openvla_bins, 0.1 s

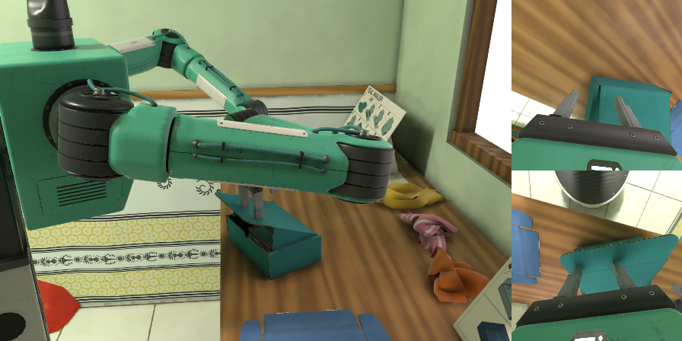R -10 91 1127, 8 91 41, -48 -32 82, 59. L 30 44 1330, 20 94 27, 47 15 -87, 70. Base. Camera 674, -1 -93 -38

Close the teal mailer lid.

127 135 130 128 128 128 138 129 133 129 128 128 128 162 128 128 128
